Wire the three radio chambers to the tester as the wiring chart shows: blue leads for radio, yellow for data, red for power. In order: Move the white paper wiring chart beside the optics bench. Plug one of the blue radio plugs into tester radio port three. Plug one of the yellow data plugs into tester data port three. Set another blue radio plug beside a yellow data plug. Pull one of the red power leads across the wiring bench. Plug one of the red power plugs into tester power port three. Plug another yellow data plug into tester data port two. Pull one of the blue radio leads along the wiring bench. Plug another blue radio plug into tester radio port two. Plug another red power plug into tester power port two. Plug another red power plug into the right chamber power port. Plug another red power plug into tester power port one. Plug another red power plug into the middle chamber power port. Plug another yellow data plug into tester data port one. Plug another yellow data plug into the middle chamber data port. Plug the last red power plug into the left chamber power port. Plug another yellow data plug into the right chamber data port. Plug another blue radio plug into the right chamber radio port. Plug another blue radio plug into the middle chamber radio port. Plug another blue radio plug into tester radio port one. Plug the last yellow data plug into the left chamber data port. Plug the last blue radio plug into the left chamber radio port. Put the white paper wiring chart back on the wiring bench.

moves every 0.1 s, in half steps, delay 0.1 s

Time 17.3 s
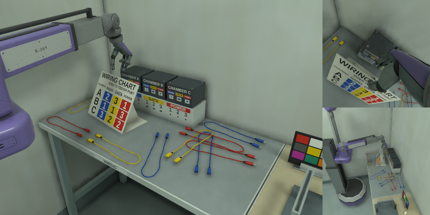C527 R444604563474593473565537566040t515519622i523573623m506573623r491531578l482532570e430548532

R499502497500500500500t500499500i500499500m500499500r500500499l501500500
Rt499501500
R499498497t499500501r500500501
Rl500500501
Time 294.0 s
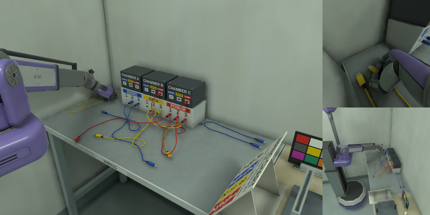C527 R416666614493581559599512496000t518534604i519560603m507533577r491529572l485530561e391615560

R497510501m500499496r501499496
R497504501m500499496r501499496l500500498
R498496499m500500496r501499496
R499488497r500499496l500501499
R499480494
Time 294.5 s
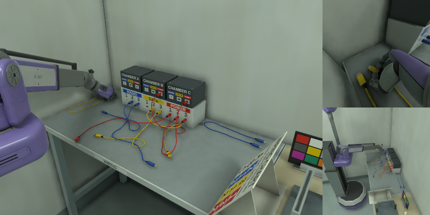C527 R416665614493580559599512495000t518534605i519559603m507532572r492528568l484530558e391614559

R499472490t500505496i501493497m500500498r500500497l500501499
R499466490t500502497i501496499r500500497
R500468493i500497499r500501498l500500501
R502474497m500500501
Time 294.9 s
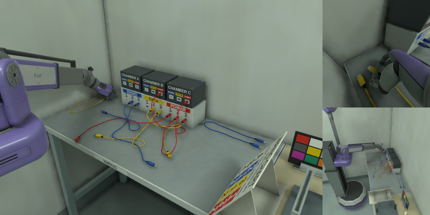C527 R416660613493580559599512495000t518534605i519559604m507532570r492528566l484531557e390610558

R501484498m500500502l500500502
Rr500501498
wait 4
R502498497
hold
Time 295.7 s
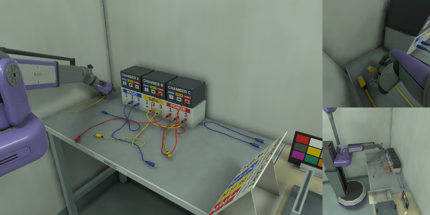C527 R416658613493580559599512495000t518534604i519559604m507532572r492529566l484531557e391608557

hold
hold
R501484484500502500500
R499470464502504501500
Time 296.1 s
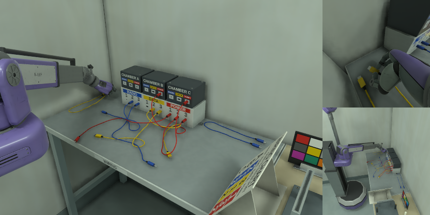C527 R416658612493580559599512495000t518534604i519559604m507532572r492529566l484531557e391608557

R496464434502508501500
R494468409502510501500
R491478393500512500500
R490486388500514500500t501503497i501496498
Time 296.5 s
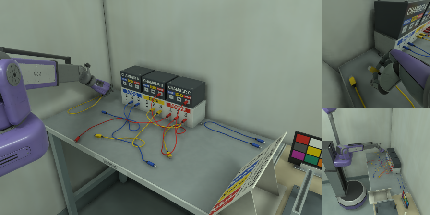C527 R415652597496579561599513489000t518534604i519559604m507532572r492529566l484531557e388602542

R490496388498514499500t501504496i501495497m500500499r500500497
R490500388498514499500t500505496i501494497l500499500
R492504389498514499500t500506495
R490506388500514500500t500507494i501493496m500500499
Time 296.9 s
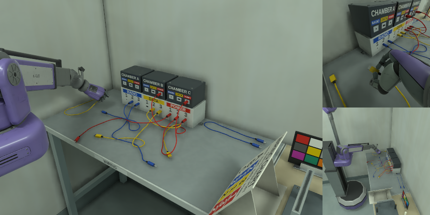C527 R413652575502580560597512480000t518534605i519559604m507532571r492529564l483531557e384601524

R490512388499514502500l501500500
R489516389497516501500
R490524392498518499500
R491532398498518499500
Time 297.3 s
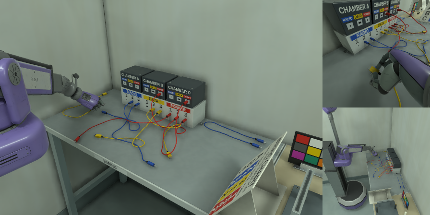C527 R411655554508580560595512471000t518535604i519560604m507532570r492529564l483531556e380603507

R494536423498516499500
R498536451497512501500
R499536478497508501500
R501536491t500505495i501494497
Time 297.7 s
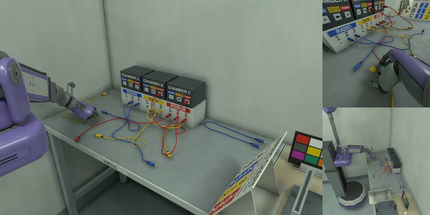C527 R410662543513580559592512463000t518535604i519560604m507532570r492529564l483531556e378608500

R501526498t500502497i501496499m500500499
R500516500t499501498i500498500l500500501
R501508498t500500499i500499500m500500501r500500499l500500501
R501508498t500500501i500500499m500500501r501500500l501500500
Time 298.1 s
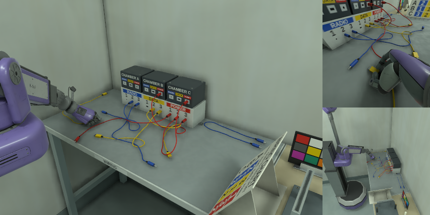C527 R410666543514580558592512462000t519534604i519561604m507532570r493529564l483531557e378611500

Rt500499500i500500499r500500499l501500500
R500502500t499499500i500501500r499500500
R500498500t499498500r499500500
R498494499t499496502i499503501
R499482494t499494501i499504501
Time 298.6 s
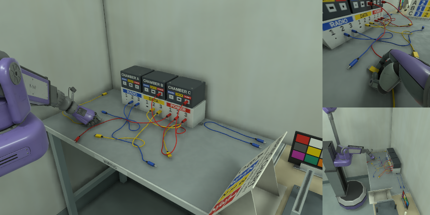C527 R410666543513581558592512462000t519533604i519562604m507532571r492529564l483531556e378611501

R497468489t500496500i499504501m500500501r500500501l500500501
R494454480t500499499m500501507r499501505l500500505
R491452473t500501499m500502511r499501506l500499507
R494464480m500502511l500501509
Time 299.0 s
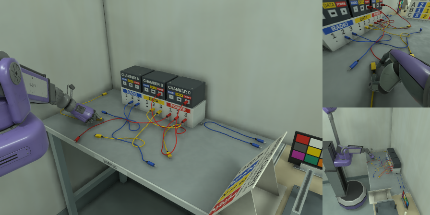C527 R409660541513581558592512462006t518528604i518566605m507532575r492529568l483530559e377605497

R498480492m500500506r500501503l500501505
R500492500m499501503r500501503l500501503
Rm499501503r500501503l500501502
R501498498t499501500r500501503l500501502
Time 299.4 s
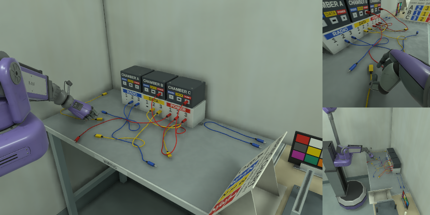C527 R408656539513581558592512462006t518529604i518566605m506534583r492530573l482531565e376603496

Rm500501502r500501503l500501502
Rm500502501l500501502
Rr499500502l500501504
R503498499m500501501 B499501500
R507498500r500500501l500500502 B498502500
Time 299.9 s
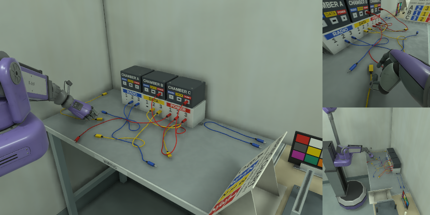C527 R408656539513580558592512462006t517530604i518566605m506536586r491531578l482532570e376603496

R510498499 B497503500
R513500499 B496504500
R517500499 B495505500
R520498498 B494506500
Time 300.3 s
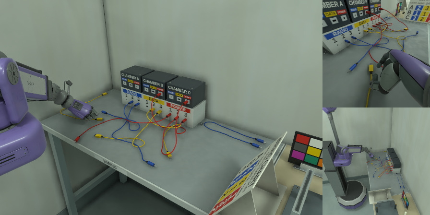C527 R408656539513580558592512462006t517530604i518566605m506536586r491532579l482532570e376603496

R522498499 B493506500
R524498499 B492507500
R526498500 B491508500
R529498499 B490509500
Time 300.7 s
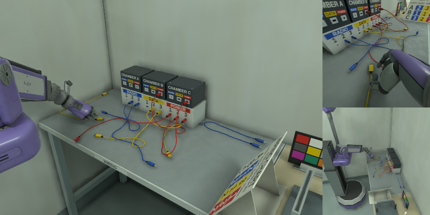C527 R408656539513581558592512462006t517530604i518566605m506536586r492532579l482532570e375603496

R531498500 B489510500
R533498500 B489510500
R535498501 B489511500
R536498499 B488511500
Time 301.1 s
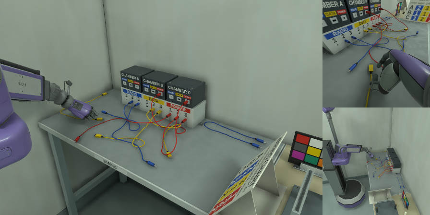C527 R408656539513581558592512462006t517530604i518566605m506536586r492532579l482532570e374603496

R536498499 B487512500
R536498499 B487511500
R538498500 B488512500
R539500501 B487512500
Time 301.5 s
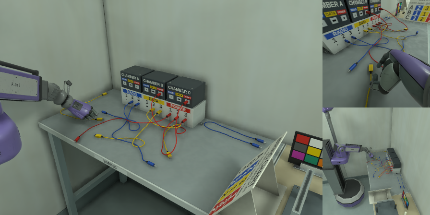C527 R408656539513581558592512462006t517530604i518566605m506536586r492532579l482532570e373603496

R538500500 B487512500
R536498499 B487511500
R536498499 B488511500
R538498500 B488512500
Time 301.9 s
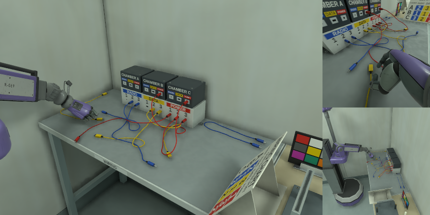C527 R408656539513581558592512462006t517530604i518566605m506536586r492532579l482532570e371603496

R536498499 B488511500
R533498500 B489510500
R532498499 B489510500
R531498500 B490510500
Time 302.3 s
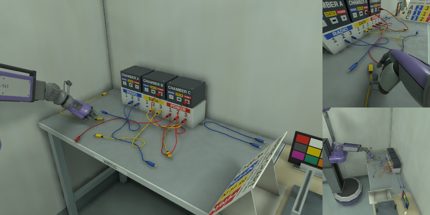C527 R408656539513581558592512462006t517530604i518566605m506536586r492532579l482532570e370603496

R526498500 B491509500
R526498500 B492508500
R524500499 B492507500
R520500498 B493506500
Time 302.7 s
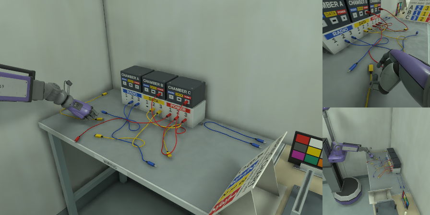C527 R408656539513581558592512462006t517530604i518566605m506536586r492532579l482532570e369603496

R518498497 B494505500
R515498498 B495504500
R512498500 B496503500
R507500500 B498503500
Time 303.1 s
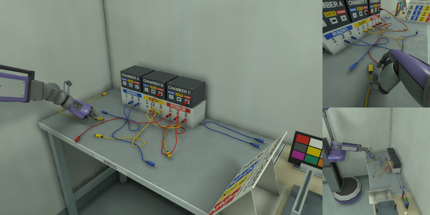C527 R408656539513581558592512462006t517530604i518566605m506536586r492532579l482532570e369603496

B499502500
R503500499
hold
hold
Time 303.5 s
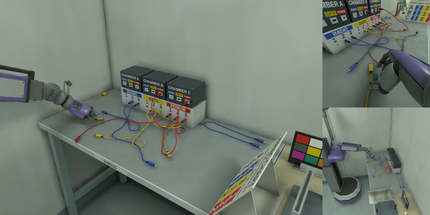C527 R408656539513581558592512462006t517530604i518566605m506536586r492532579l482532570e368603496

hold
R500498500497512501500t500499500
R499498502493526500500
R499498506489544503500
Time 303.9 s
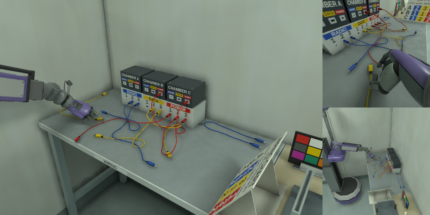C527 R408656539517582555589511455007t517529604i518566605m506536586r492532579l482532570e367603499

R500498507485554505500
R501498510484562507500
R501498510483564508500
R503498511485566509500
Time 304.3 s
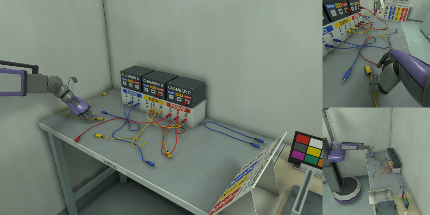C527 R408656540532587537565508424007t517529604i518566605m506536586r492532579l482532570e367602518

R503498511486562510500
R504500509488558511500
R505498508491548511500
R504498505493536507500
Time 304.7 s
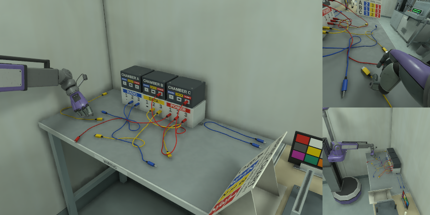C527 R409656541537591517531505405007t517529604i518566605m506536586r492532579l482532570e373602535

R503498502496526507500
R502498501497516505500
hold
R501498498499504502500
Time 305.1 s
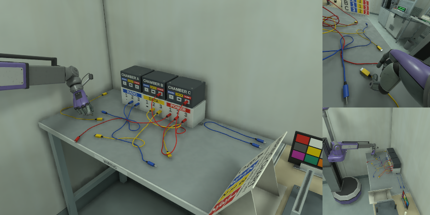C527 R409656542535593510519504402007t517529604i518566605m506536586r492532579l482532570e377602540

R501498498500502500500
hold
hold
R518518502
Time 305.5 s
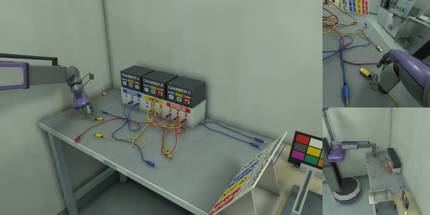C527 R409656542535593510518503402007t517529604i518566605m506536586r492532579l482532570e377602540

R533536504
R535542505
R522538502
R510532499
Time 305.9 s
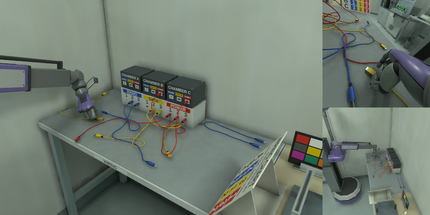C527 R415664543535593510518503402007t517529604i518566605m506536586r492532579l482532570e382608542

R504526498t500501500i500498499
R501516498t501505500i501495499
R501510498
Rt500504500
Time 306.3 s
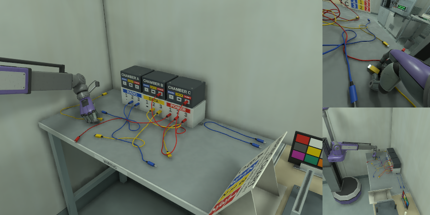C527 R415667543536593510518503402002t518532604i519563603m506536586r492532579l482532570e383611542

hold
Rt500500499i500498500r500500499
Rt500503498i501495499m500499496r500499496l501500497
Rt500506497i501492497m500498496l502499496
Rm500498496r500499496
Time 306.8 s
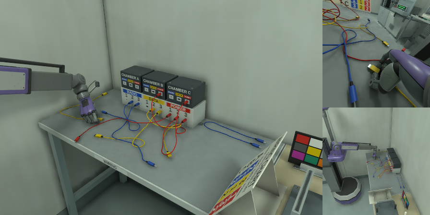C527 R415667543536593510518503402000t518533603i519561603m506535583r492531576l482532567e383612542

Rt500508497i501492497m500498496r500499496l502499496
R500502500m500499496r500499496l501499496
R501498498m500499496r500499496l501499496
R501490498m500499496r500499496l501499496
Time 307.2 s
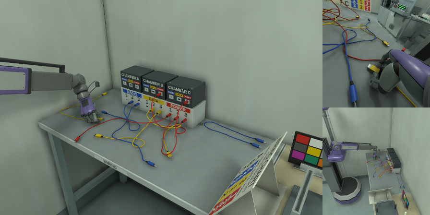C527 R415667543535593510518503402000t518534603i519561603m506533579r492530572l484530563e383611542

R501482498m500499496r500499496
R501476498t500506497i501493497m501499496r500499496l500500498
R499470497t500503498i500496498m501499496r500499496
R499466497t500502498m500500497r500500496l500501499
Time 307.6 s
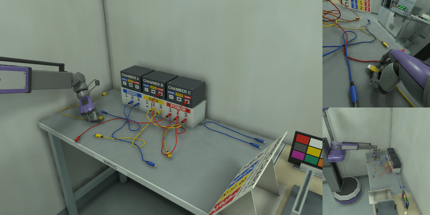C527 R415664543535593510518503402000t518534604i519561604m507532574r492528568l484530559e383608542

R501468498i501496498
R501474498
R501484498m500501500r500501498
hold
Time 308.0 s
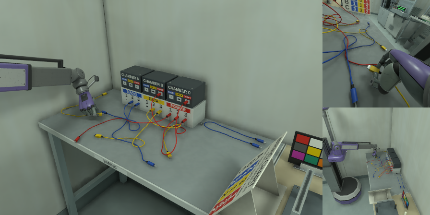C527 R415659543535593510518503402000t518534604i519561604m507532572r492529566l483530558e383604542

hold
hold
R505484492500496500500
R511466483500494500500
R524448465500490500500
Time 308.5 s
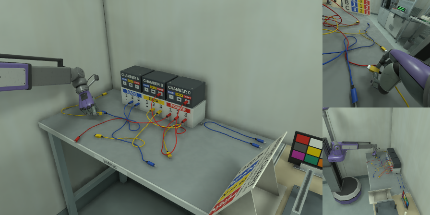C527 R416657542535593510520503402000t518534604i519561604m507533572r492529566l483531558e383601540

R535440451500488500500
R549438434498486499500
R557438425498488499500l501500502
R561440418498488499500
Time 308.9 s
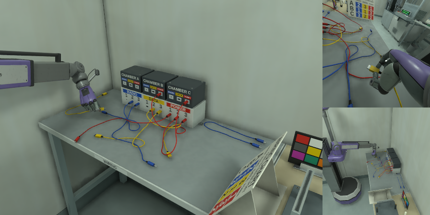C527 R423646533534593513527503404000t518534604i519561604m507533572r492529566l483531558e388591527

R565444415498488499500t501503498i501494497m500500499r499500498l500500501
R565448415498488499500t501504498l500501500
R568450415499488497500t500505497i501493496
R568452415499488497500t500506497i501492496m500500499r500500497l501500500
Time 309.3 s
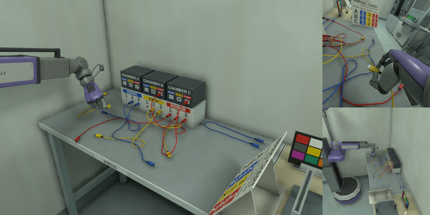C527 R435636517533593515535502406000t519534604i519561604m507533571r492529565l483531557e396582510

R570454414499488497500t500507496l501500500
R571456417498488499500i502492496
R574458419498488499500
R579458422498488499500
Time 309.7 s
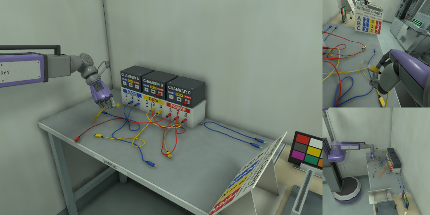C527 R450626499532593517544502410000t518534604i519560604m507533570r492529564l483531556e405575493

R583460427499488497500
R589468440498486496500
R588478461498484496500
R568504508499484497500
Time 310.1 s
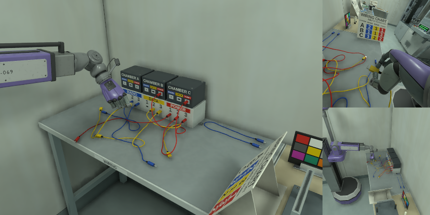C527 R467620487531593519552501415000t518535604i520560604m507533570r492529564l483531556e417570481

R540530553502486497500
R507550587505488496500
R487556596505490496500
R474558597504490498500
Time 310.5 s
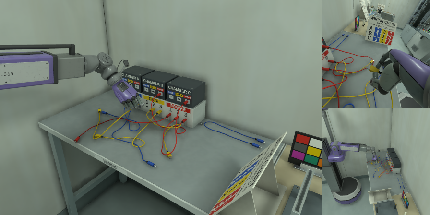C527 R471626498530592523559501419000t518535604i520560604m507533570r492529564l483531556e420577490

R470560597503490499500
R469560594504488500500
R471560595504488500500
R476560596504486500500
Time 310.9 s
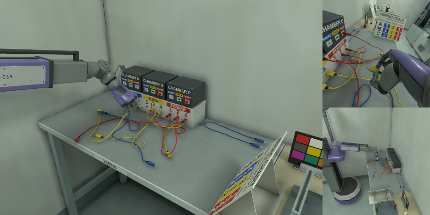C527 R465640520529592527565502424000t518535604i520560604m507533570r492529564l483531556e416588505

R484560596504484500500
R497560595503480502500
R511558592503478502500
R523550580504476505500
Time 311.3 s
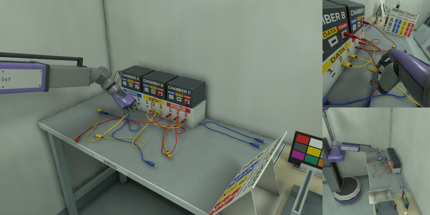C527 R464650537526591531572503431000t518535604i520560604m507533570r492529564l483531556e416598519

R529540567504476505500
R529526549502480504500
R523514531503486502500
R515504517502490501500
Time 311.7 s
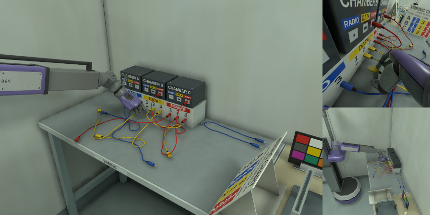C527 R468658550519592535581506442000t518535604i520560604m507533570r492529564l483531556e422604525

R509500508502494501500t501506497i500493497m500500499
R505498503t501503498i500496498
R503498499t501502498i500497498m500500501r500500499
Rl501500502
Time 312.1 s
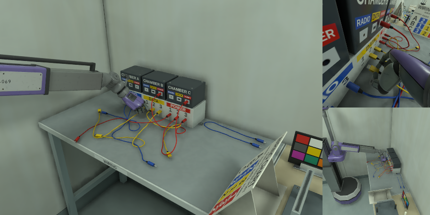C527 R470659552517591537583507445000t519535604i519561604m507533570r492529564l483531556e424604526

Rm500500502
Rr499500500
hold
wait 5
Rt499502499m500500501l501500502
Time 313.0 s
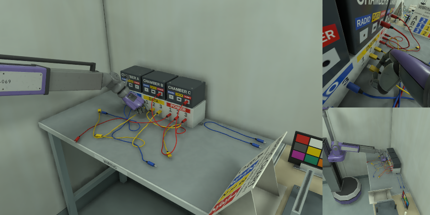C527 R470659552517591537583507445000t519534604i519561604m507533572r492529565l483531557e424604526

hold
hold
hold
R503502507499500497500
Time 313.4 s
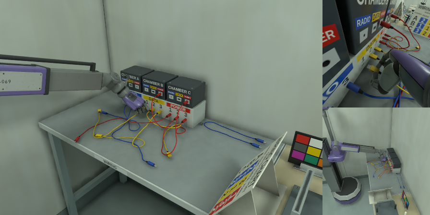C527 R470659552517591537583507445000t518534604i519561604m507533573r492529566l483531558e424604526

R506504513497502493500
R508504514
R508500510
R507498507
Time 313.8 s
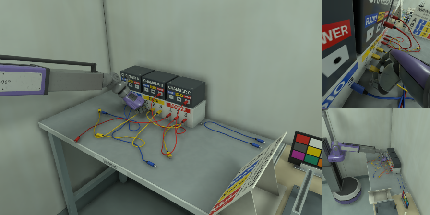C527 R472660554520591535583504444000t518534604i519561604m507533573r492529566l483531558e424606529

R506498506
R503498502
R502498501501500498500
R502496501i501495498
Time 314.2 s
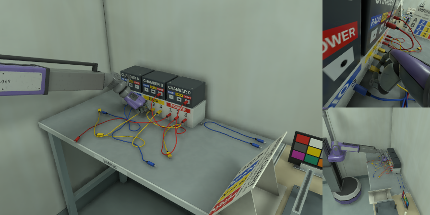C527 R472660555520591535583503444000t518534604i519561604m507533573r492529566l483531558e425606530

R502498501
Rt501503498i501494497m500500499r500500498l501500500
Rt501504498i501493497m500500498r500500497
Rt501505498
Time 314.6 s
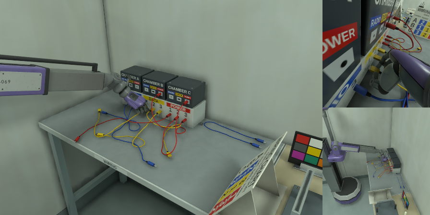C527 R472660555521591536583503444000t518535604i519561604m507533572r492529565l483531558e425606530

Rt501506497i501492496
Rt502507497i502491496m500500499
hold
Rl500501500
